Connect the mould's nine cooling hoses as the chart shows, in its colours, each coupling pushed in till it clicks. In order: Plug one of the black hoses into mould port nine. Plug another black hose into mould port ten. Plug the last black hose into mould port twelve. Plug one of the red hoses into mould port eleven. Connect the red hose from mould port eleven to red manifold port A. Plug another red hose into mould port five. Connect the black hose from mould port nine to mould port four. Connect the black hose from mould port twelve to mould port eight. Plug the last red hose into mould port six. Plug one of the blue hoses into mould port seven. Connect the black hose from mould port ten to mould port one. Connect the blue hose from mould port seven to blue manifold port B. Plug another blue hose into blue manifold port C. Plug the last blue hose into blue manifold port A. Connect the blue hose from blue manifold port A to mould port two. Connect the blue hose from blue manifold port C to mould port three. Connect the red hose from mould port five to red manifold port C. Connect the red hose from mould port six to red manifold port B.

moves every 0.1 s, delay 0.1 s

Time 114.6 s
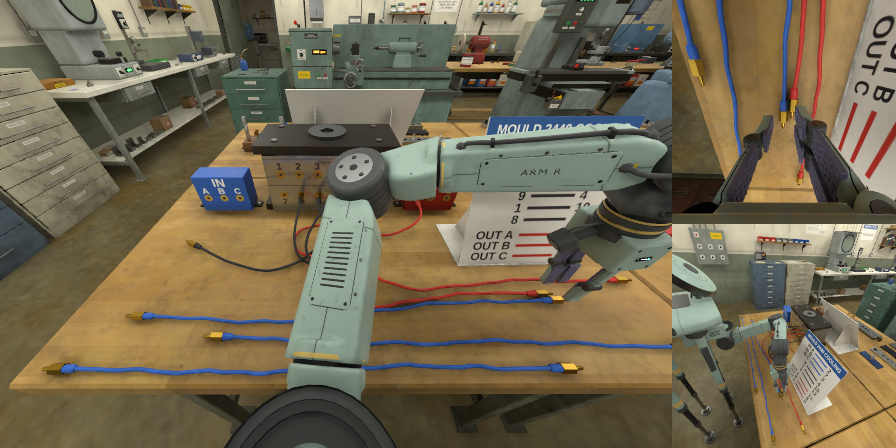C541 R602586307514599501495500600026e510550329 E486541

R521507499500501507500
R527511499500502509500e540496488
R526513499500502508500
R516516499500501505500
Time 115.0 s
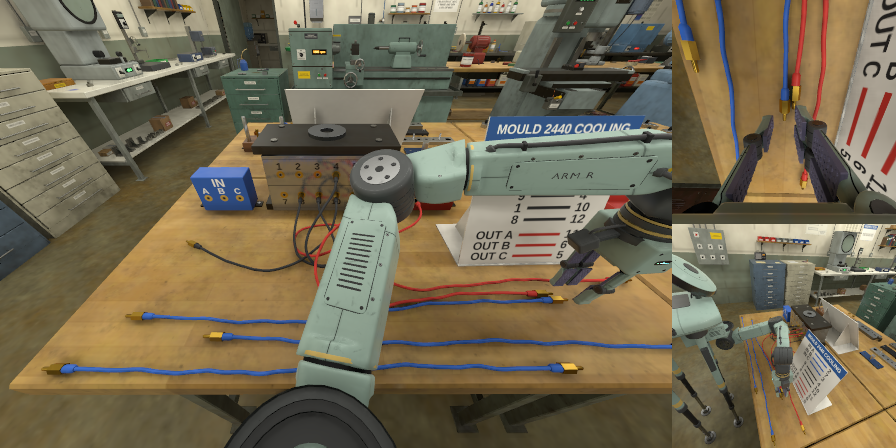C541 R610589307505600500497500600026e521550326 E486541

R507519499
R496515500
R489511501500500500500
R484505500
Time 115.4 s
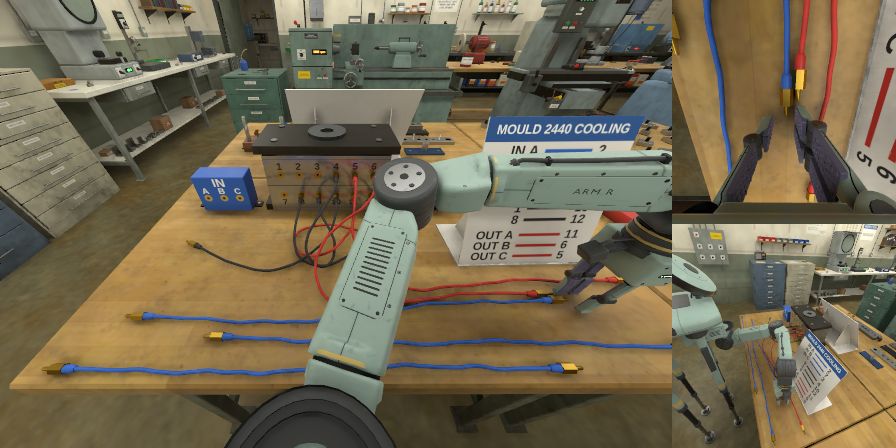C541 R613596306500600500498500600026e526552325 E486541

R481502500
R479501500e481497505
R480501500
R486500500500500497500
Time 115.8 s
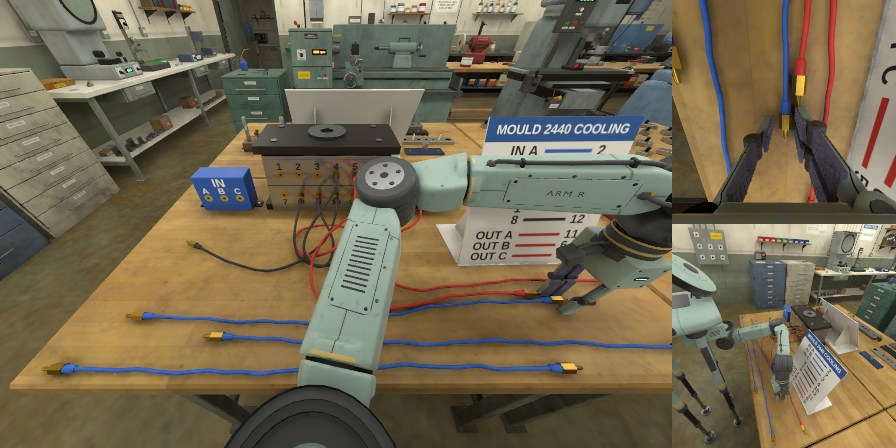C541 R606597306500600500499500600026e519553328 E486541

R491500501500500493500
R495500501500500491500
R498500501500499491500
hold
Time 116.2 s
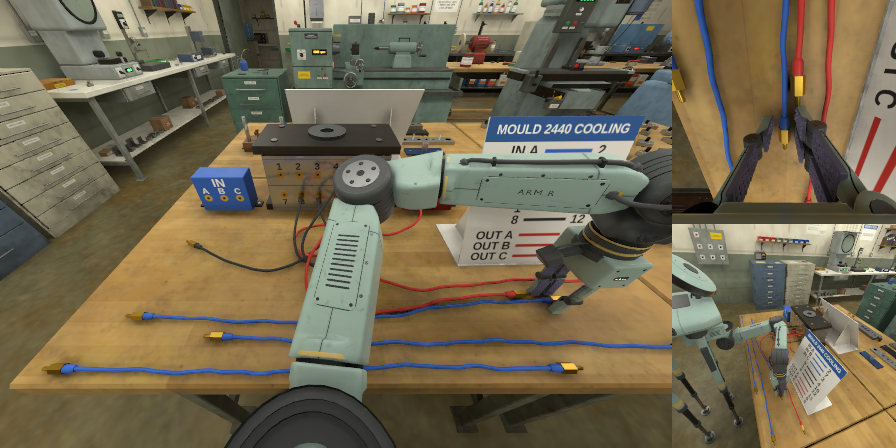C541 R602597306509600501499499600026e511554330 E486541

R500501501499500498500
R500501500
hold
hold
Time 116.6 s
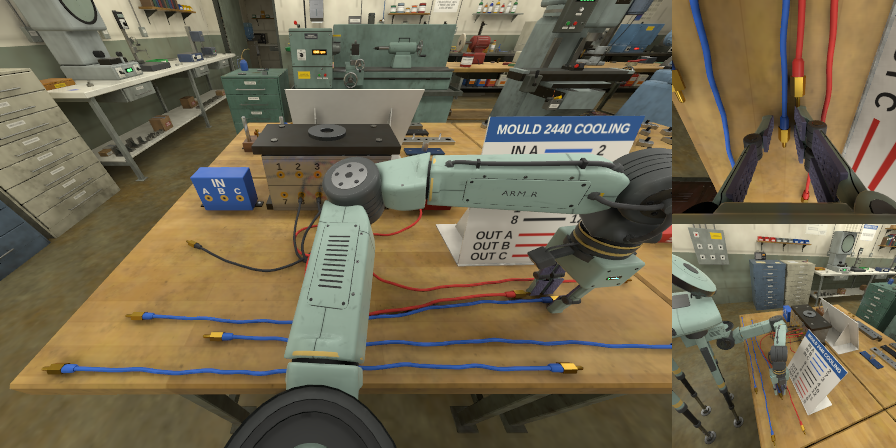C541 R601597307514599500498500600026e508555331 E486541

R501503501
R501504502500500500474
hold
R501504501
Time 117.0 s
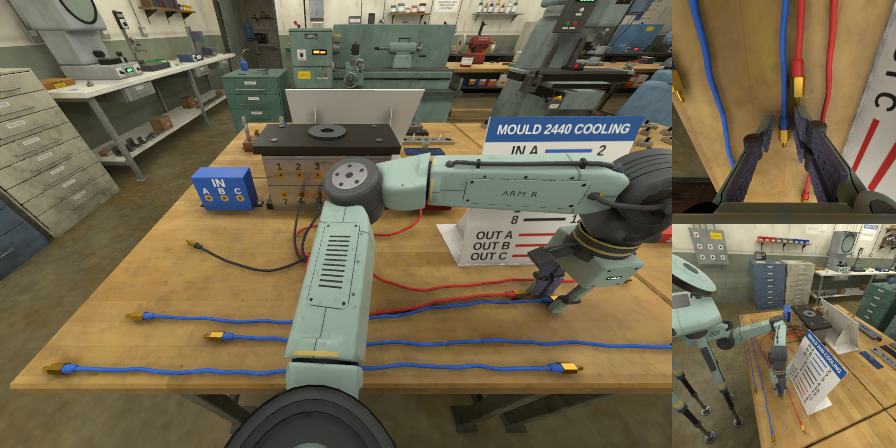C541 R601597307514599501498500600026e508555331 E486541

hold
hold
hold
hold
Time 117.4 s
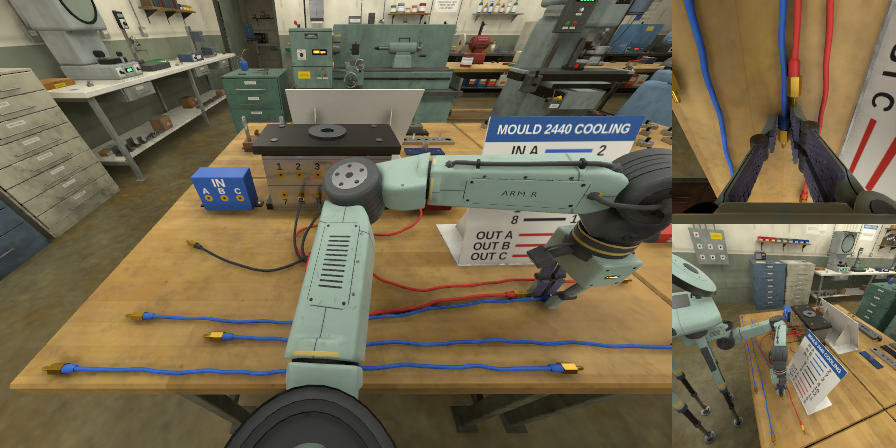C541 R601597307514599501498499600015e508555331 E486541

hold
hold
hold
R500491498
R498478499499499500500e498489497
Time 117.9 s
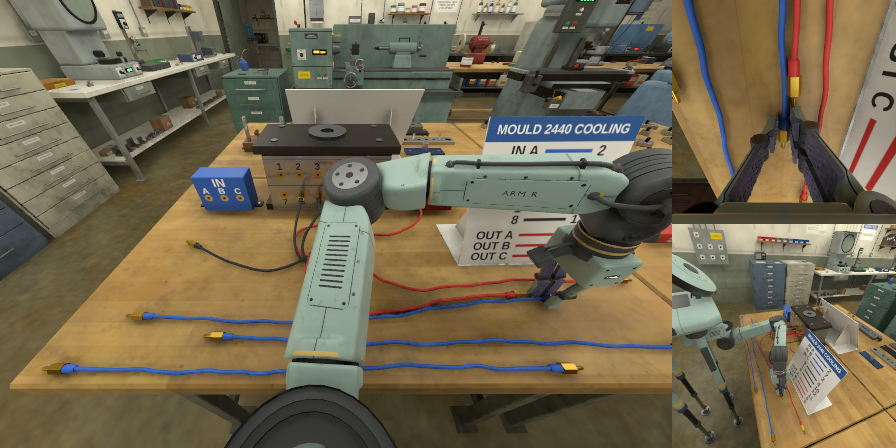C541 R601597308514599501498499600014e508555331 E486541

R489465505500494500500e490480495
R479459510500488500500e481477494
R471458513500484500500e473478494
R467460514500483500500e471479493
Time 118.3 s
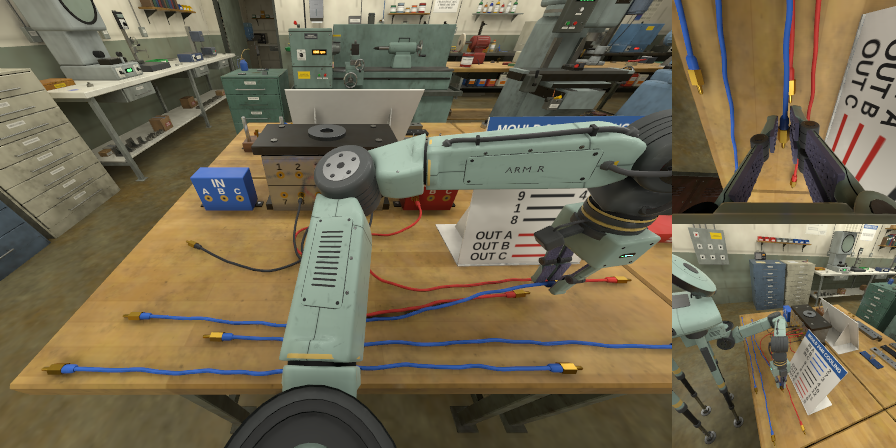C541 R597584309514599502489500599014e504548329 E486541

R466462515500483500500e471479491
R465463515500483500500
R463465516500482501500
R460468517500482501500
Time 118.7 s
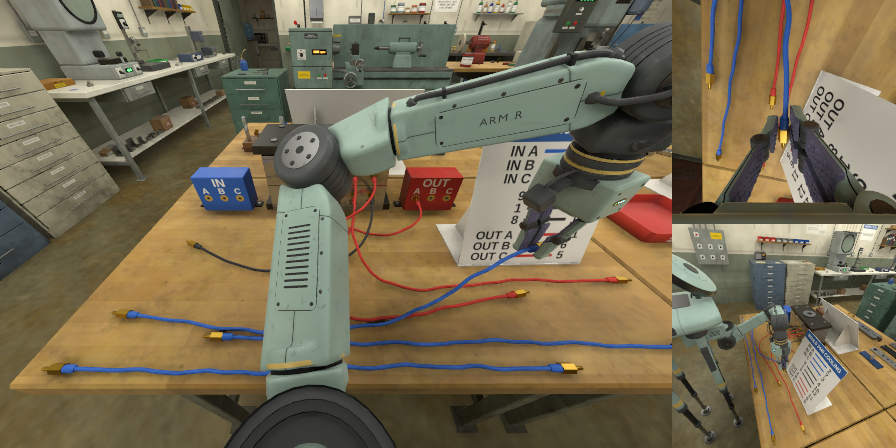C541 R582567315514599505464500593014e490540325 E486541

R457473518501482500500
R455479518501482500500e463491487
R452485519500483501500e460495486
R450491519500484501500
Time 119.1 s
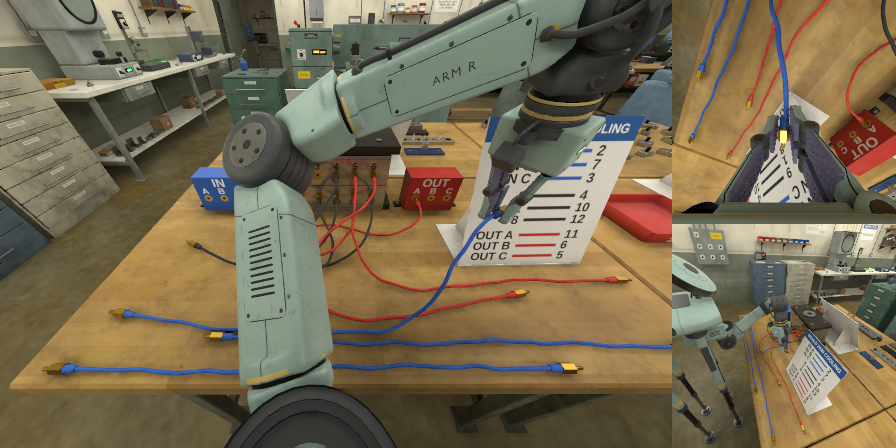C541 R564555323513599510441499581014e475535320 E486541

R449497519500484500500
R449502519500485500500
R448505519500486501500
R449506519500487501500e462511483
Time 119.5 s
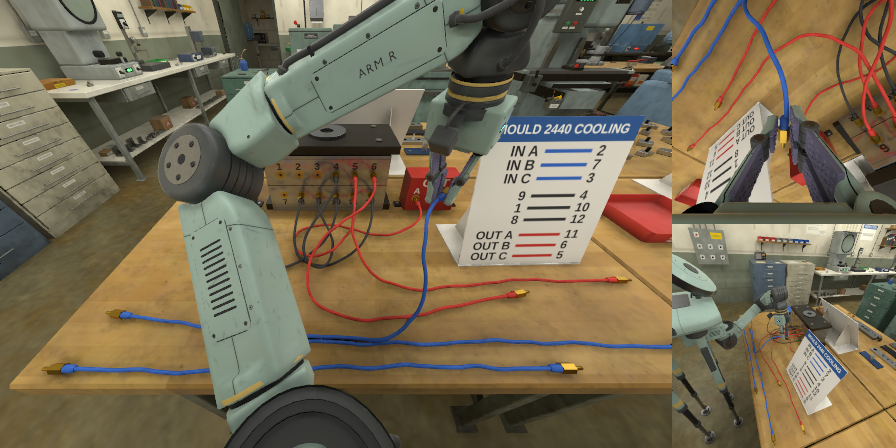C541 R542553331511599513424500565014e458537315 E486541

R449507519500487501500e463508479
R450507518500487500500e463501471
R450506518500487500500e466500470
R450506518501487501500e471506475
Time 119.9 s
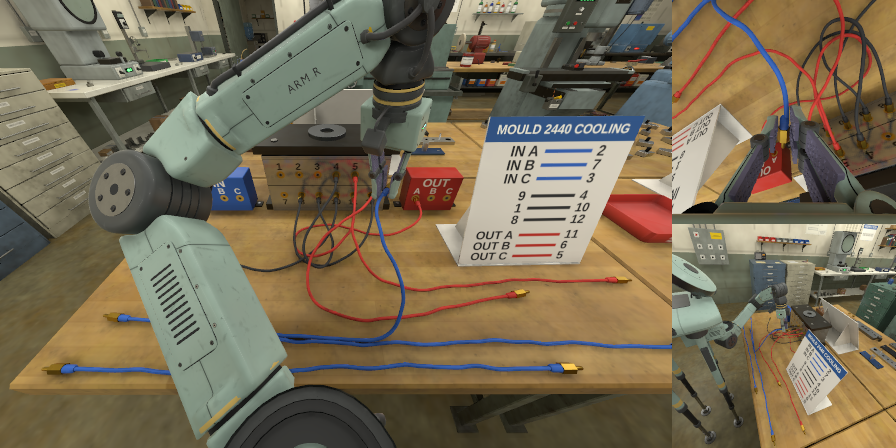C541 R520556339508599514412500548014e441541305 E486541

R450507518501487501500e474503473
R450507518500487500500e476498468
R450506518500487500500e480501473
R449506519500486500500e482507479
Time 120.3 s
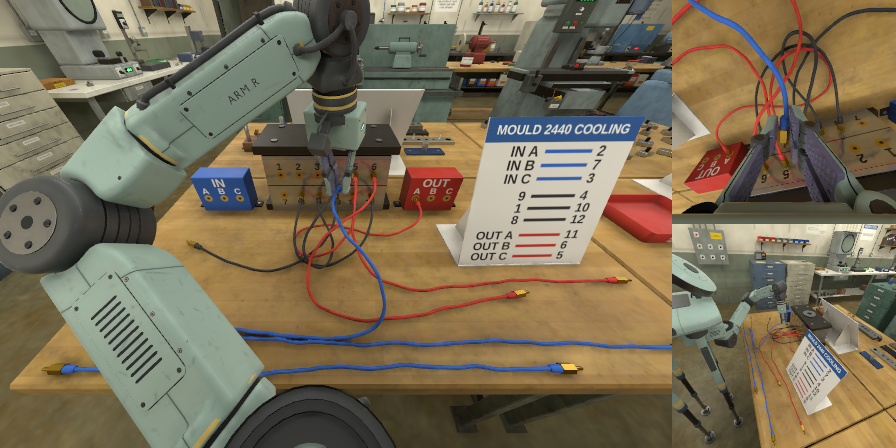C541 R499559346505599516405500530014e429542293 E486541

R449507519501487500500e485509483
R450508518501487501500e487509485
R457512517501488501500e489510489
R464518517500490500500e492503488
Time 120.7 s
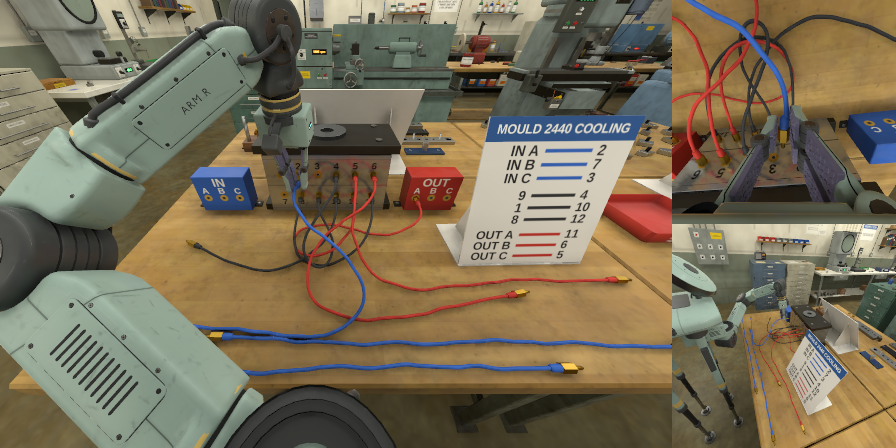C541 R476562354502599517401500511014e423545285 E486541

R475523516500494500500e495497488
R484526514501496501500e496502494
R493529512e496510501
R498531511e496515504
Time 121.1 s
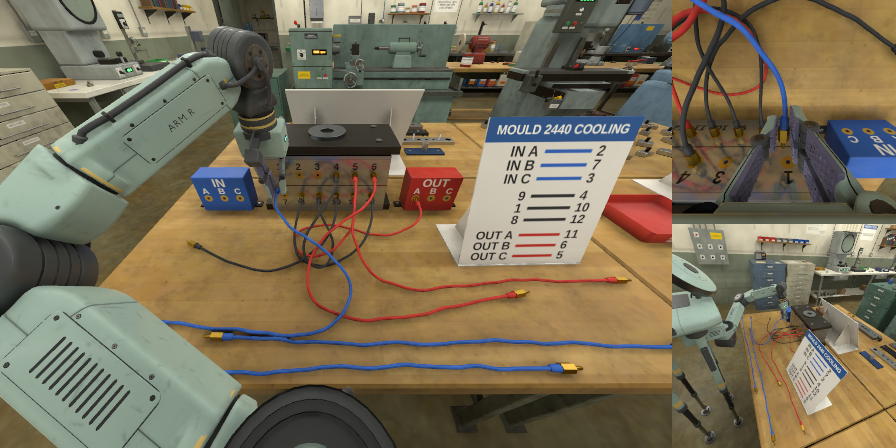C541 R465571361500599517400500500014e420547281 E486541

R501528510e497514505
R501524508e498512505
R501514504
hold
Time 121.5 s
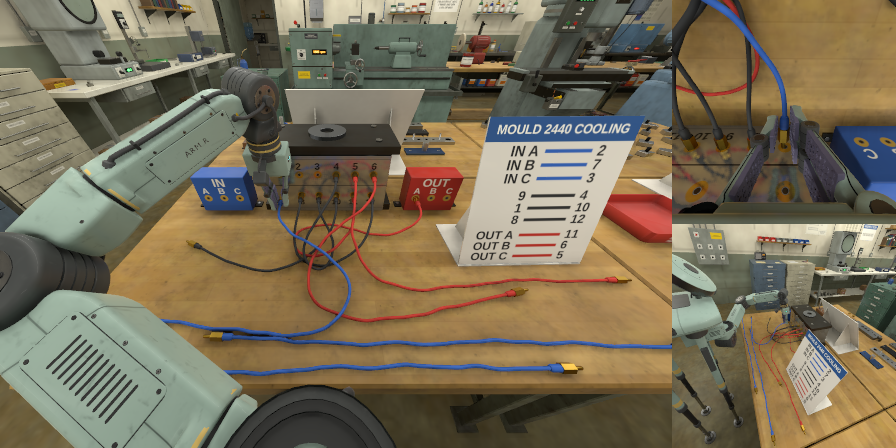C541 R464583365500598517400500500014e418553283 E486541

R500500500
hold
hold
hold
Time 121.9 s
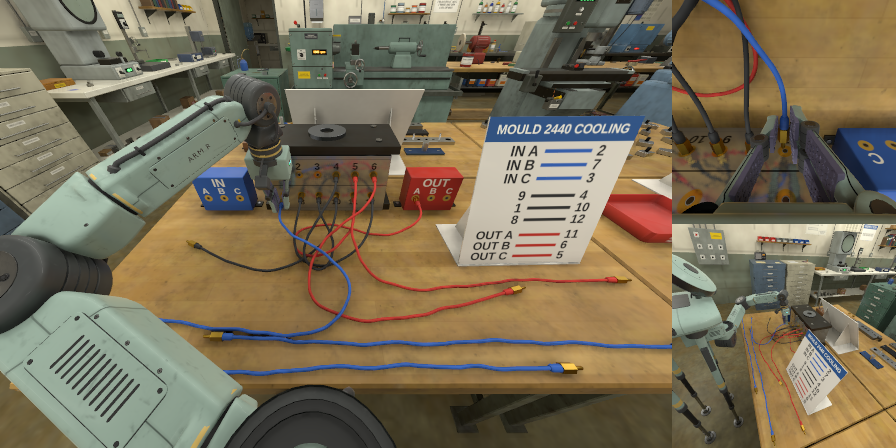C541 R464585365500598518400500500014e418553283 E486541

hold
hold
R499501503499498500500
R498502506499496500500
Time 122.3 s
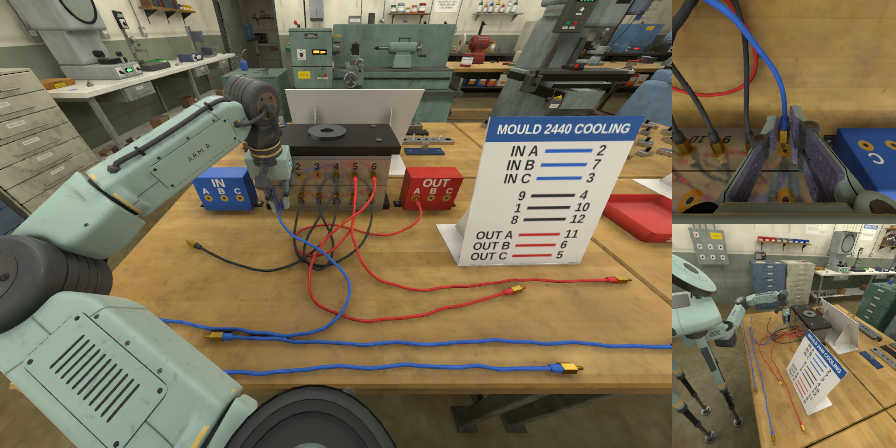C541 R464584365500598518400500500014e418553283 E486541

R498502508
R499500508
R500499508
R500499509501500500500
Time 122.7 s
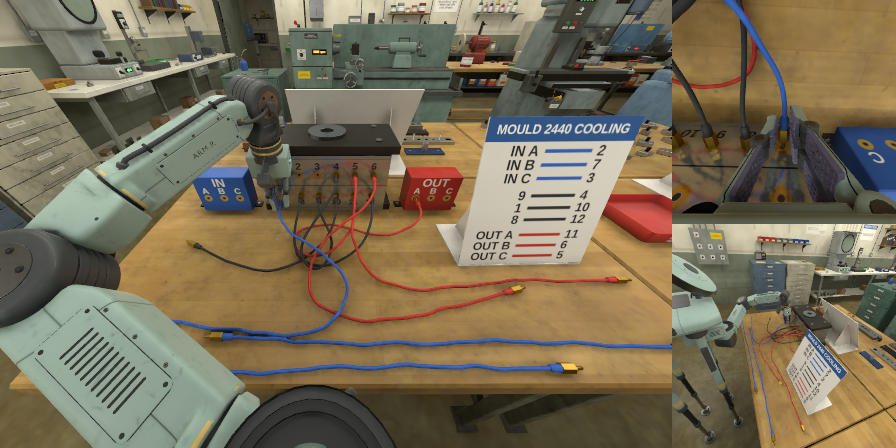C541 R463585368499599516400500496014e419553285 E486541

R499499511
R499499511
R499499511
R500500512
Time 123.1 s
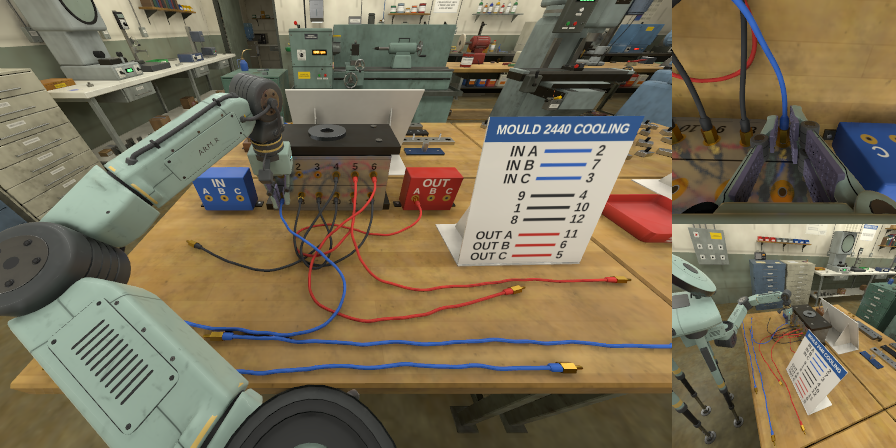C541 R464585371500599515400500497014e421553288 E486541

R499501509
hold
R499501503
R499501499
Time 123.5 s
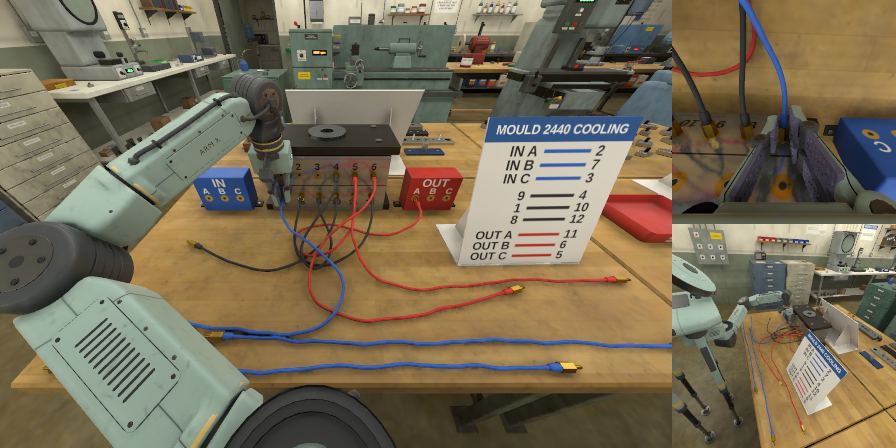C541 R464585373500598517400501497013e421554289 E486541

R499501498e500496498
R500501497
hold
hold
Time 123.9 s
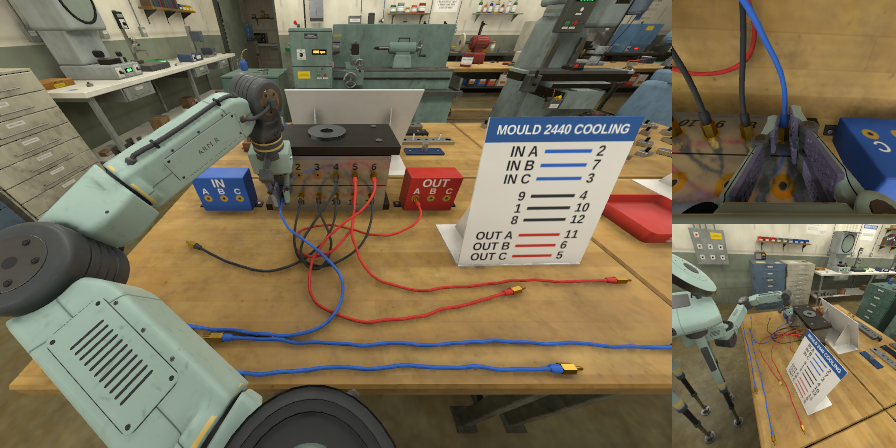C541 R464585372499598518400500496013e420553287 E486541

R499501497498500500513
hold
hold
hold
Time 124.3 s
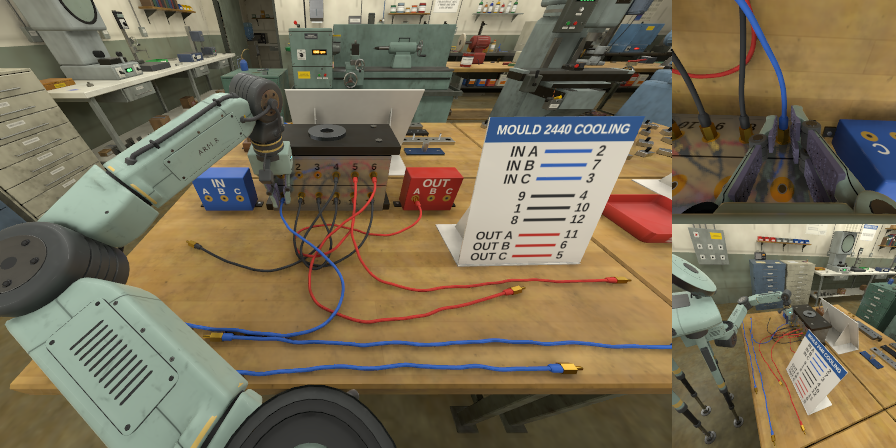C541 R463585372499599517400500496020e420553287 E486541

R500498499
R500489493
R499479485
R495470476500496500500
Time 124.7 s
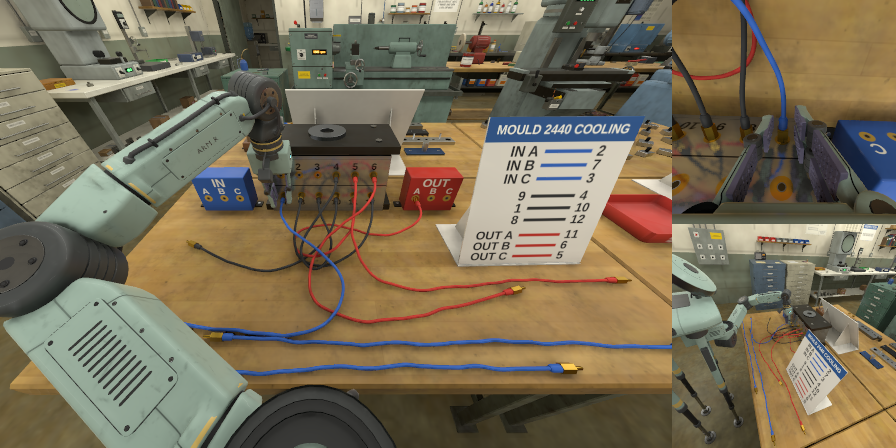C541 R463583370499599517400500496026e420552287 E486541

R488468471499492499500e496482477
R480479475498487498500
R474495482497483498500
R471504486497481498500
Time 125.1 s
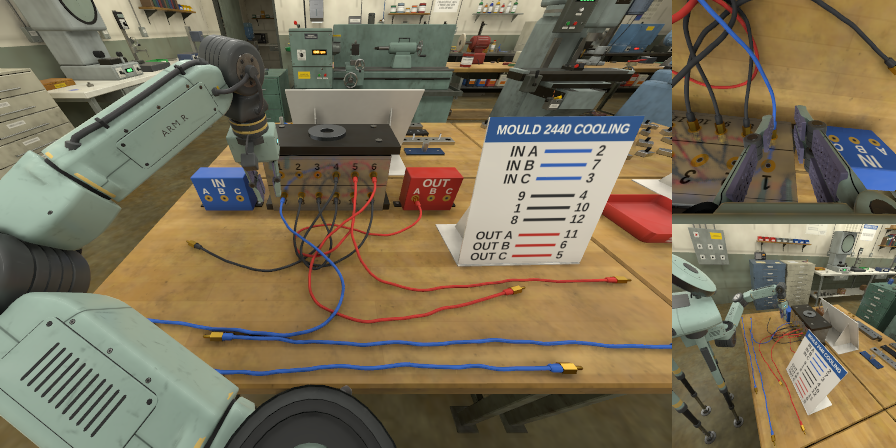C541 R459572360499599516401501485026e418547278 E486541

R471506488497481498500
R471506488497481499500e495498483
R471507488497481499500e496496482
R471506487497481499500
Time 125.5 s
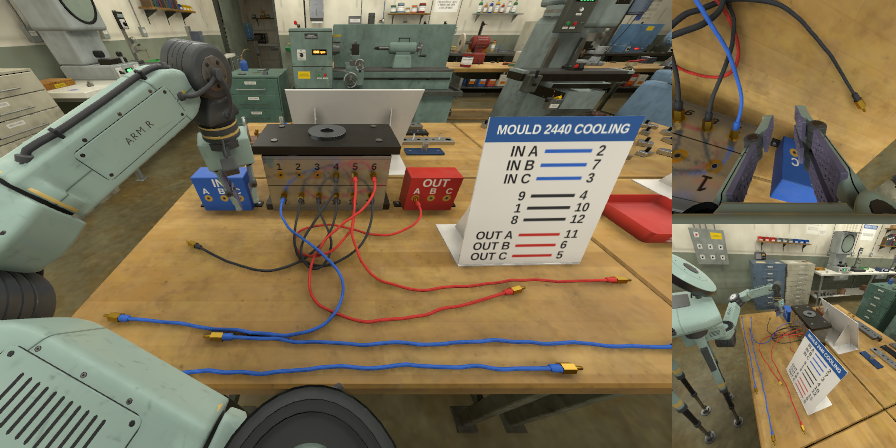C541 R446574354498599511409503458026e415547270 E486541

R470506487497481498500
R471506488497481498500
R471507488497481498500
R472506488497482499500e497500485
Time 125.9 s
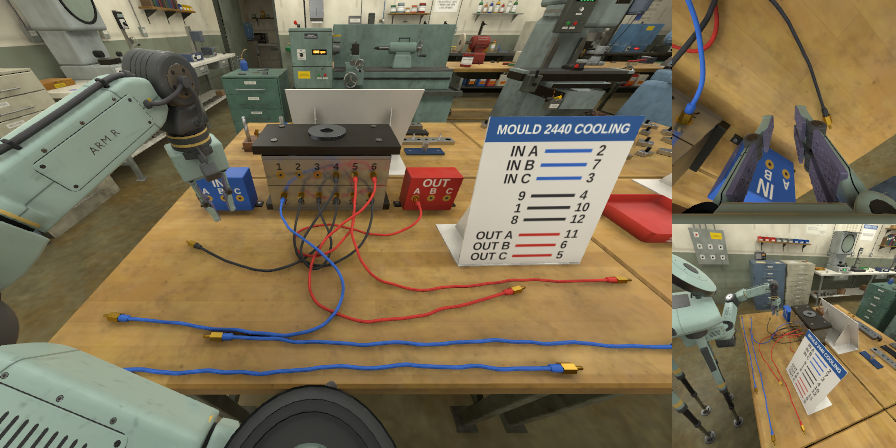C541 R434576349498600506425503434026e413548263 E486541

R472506488497482499500e498498487
R472507488497481499500e498500488
R473510489498482499500e497503489
R482516493499489499500e496507491
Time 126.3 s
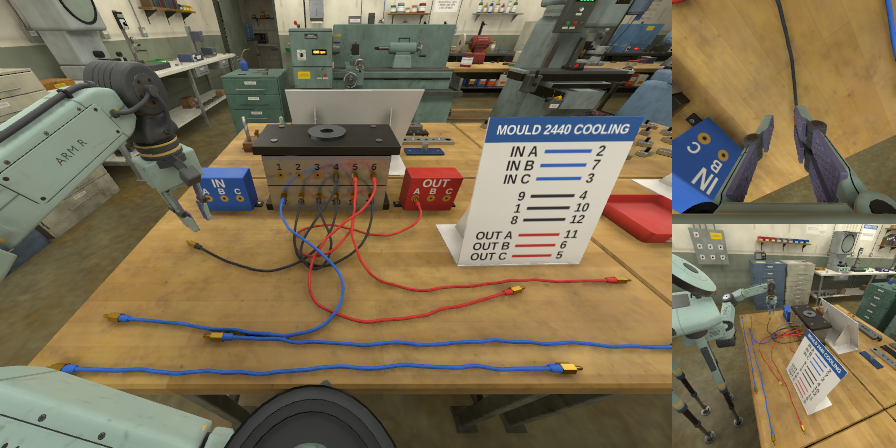C541 R421579343499600501447501416026e412548258 E486541

R491521496499494500500e496509494
R497516499e497508497
Re499502499
R500500500
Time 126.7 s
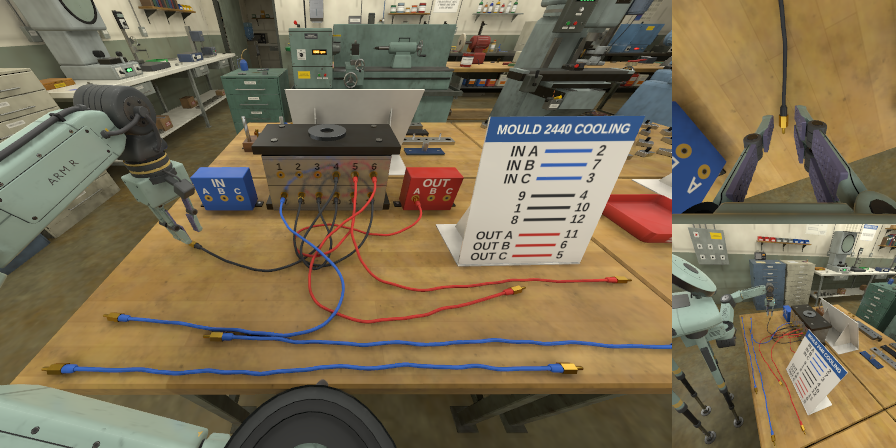C541 R416586341500600500457500410026e411551255 E486541

hold
R500501500
R500508500
R499516501
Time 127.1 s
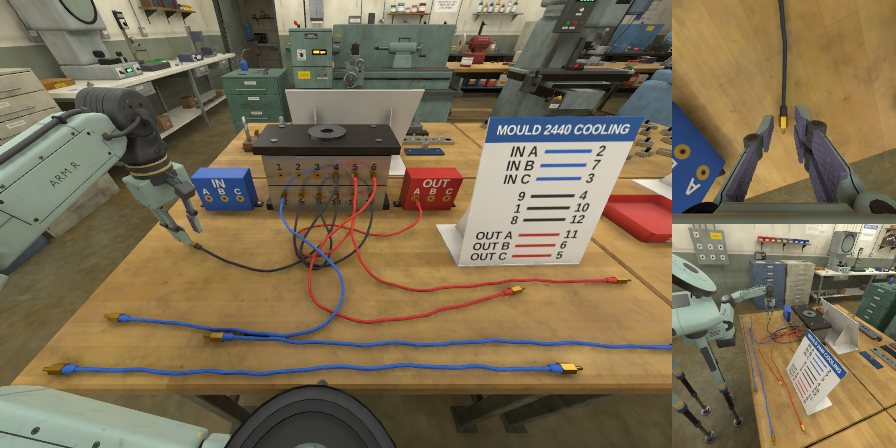C541 R416587341500600500456500410026e411551255 E486541

R499520501
R499521500500501500500
R500517500
R500513500
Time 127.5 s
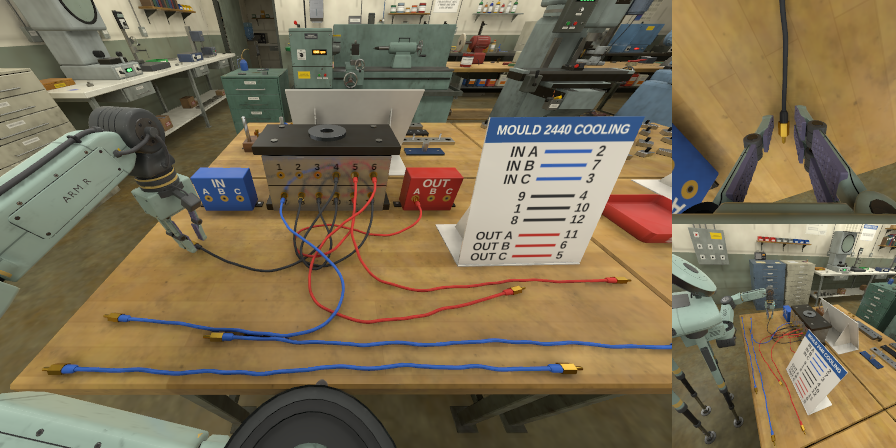C541 R416594341500600500456500410026e409555254 E486541

hold
hold
R500501500500500500490
R500501500500500500490
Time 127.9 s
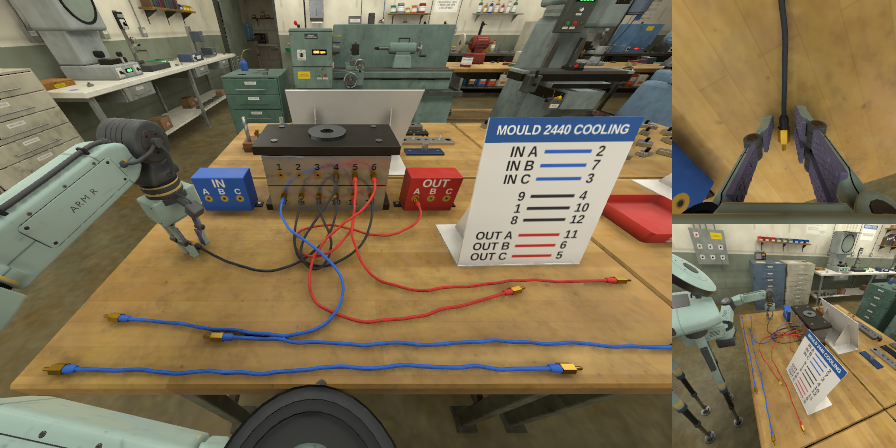C541 R416598342500600500456500410026e409557254 E486541

R500501500500500500490
R500501500500500500481
hold
hold
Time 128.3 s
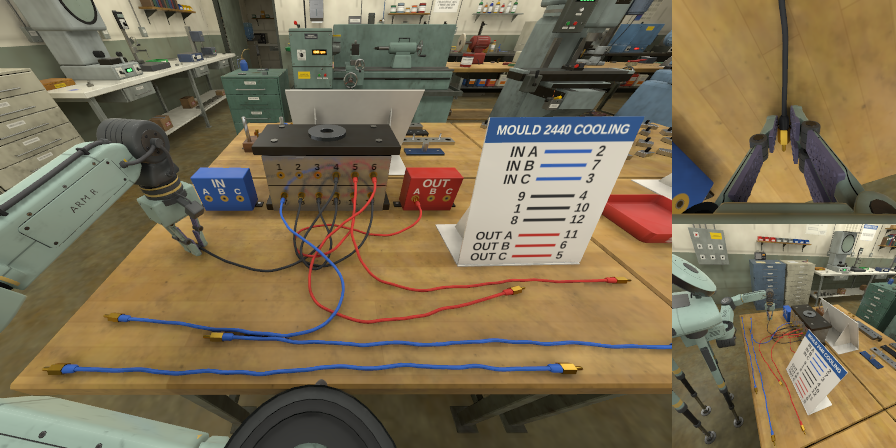C541 R416598342500600500456500410015e409557254 E486541

hold
hold
hold
hold
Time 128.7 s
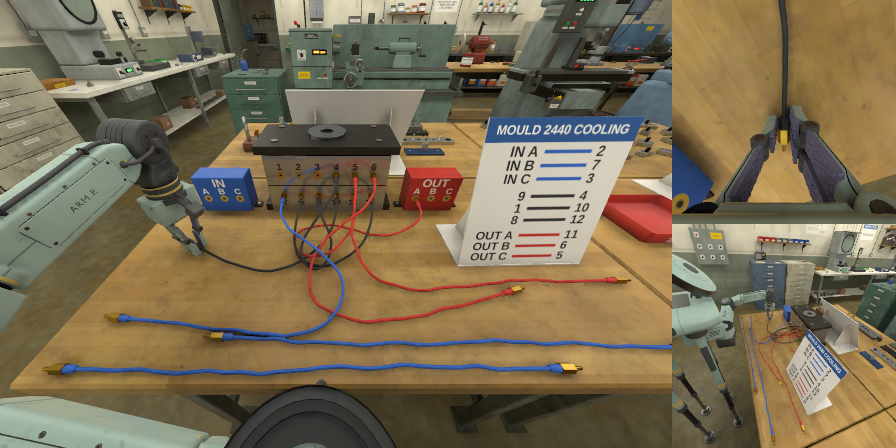C541 R416598342500600500456500410014e409557254 E486541

R500489500e503491500
R501476500e505485502
R505464502500503500500e506483506
R510459504500507500500e508480511
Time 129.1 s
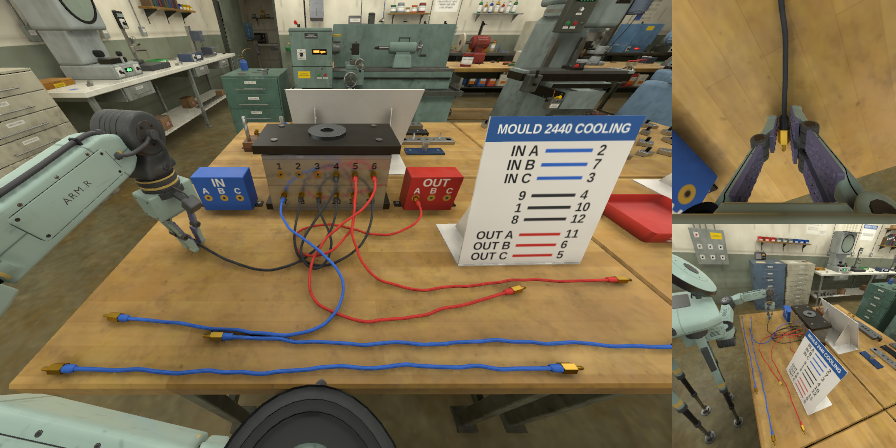C541 R416593341500600500456500410014e410554254 E486541

R518467507500512500500
R524477509500516500500
R527485510500518500500
R527489509499518500500
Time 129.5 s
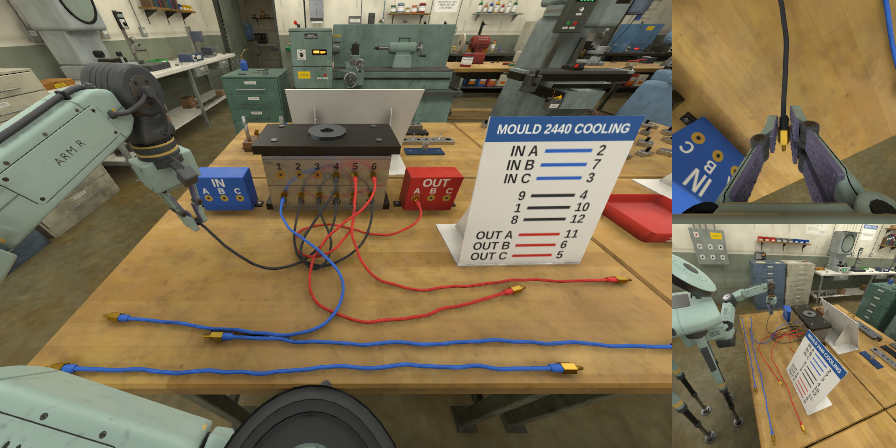C541 R423579344500600500441500419014e413548260 E486541

R528491510500518500500e505496515
R528491510500518500500e506495516
R527491510500518499500e506496517
R527491510500518499500e507497518
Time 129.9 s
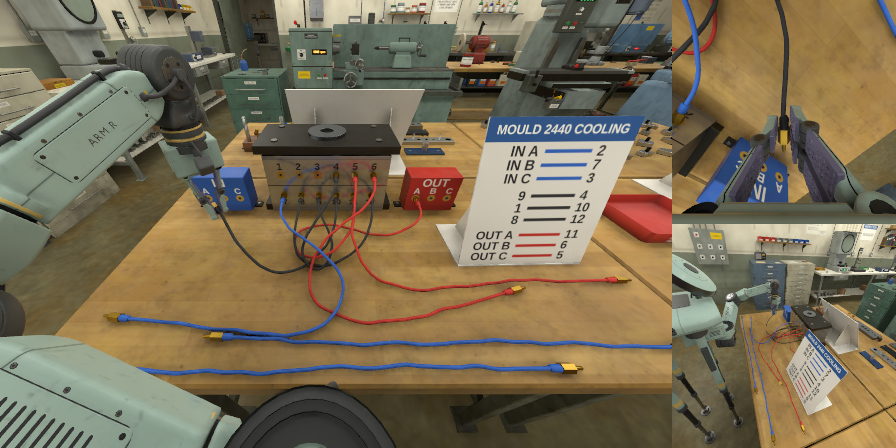C541 R435574348499600500422500438014e415546267 E486541

R527491510500517500500e508497518
R528490510500517500500e508498519
R528490510500518500500e509496520
R527491509500518500500e510496518
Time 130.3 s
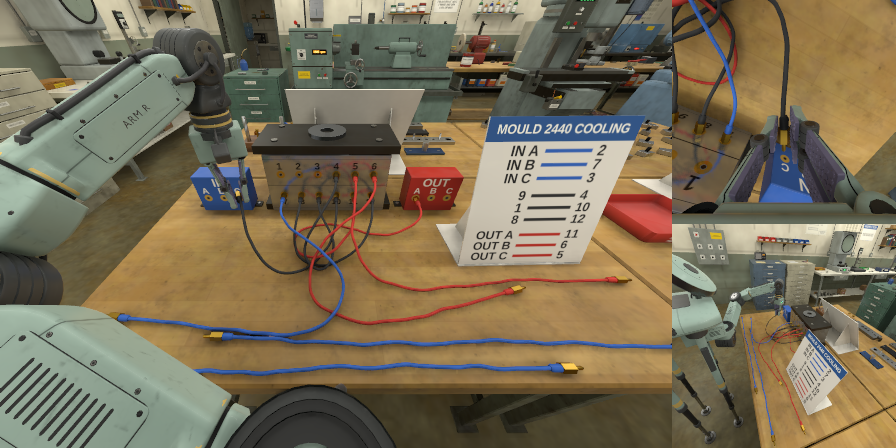C541 R447570353500600500408500461014e418544275 E486541

R528491510500519500500e511497519
R526491511500518499500e511498520
R524495514500516499500e511499521
R519501517500512500500e511501520
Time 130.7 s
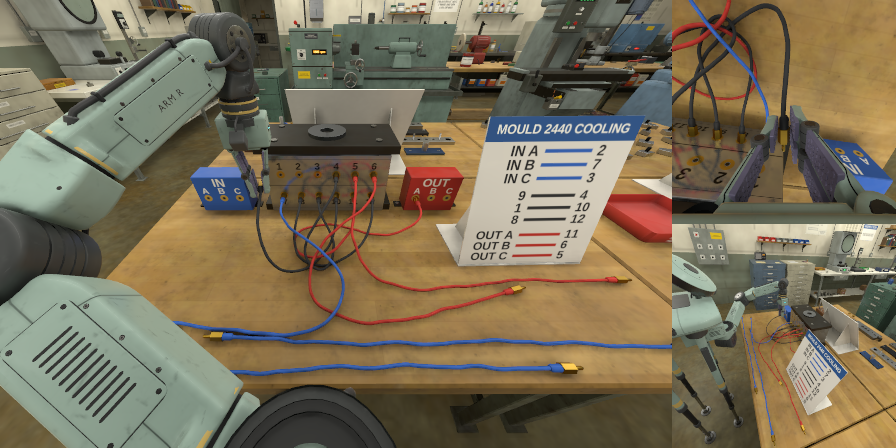C541 R459566357500600500401500487014e423543283 E486541

R512508520500508500500e510503518
R505511519501503500500e507505514
R501508512
hold
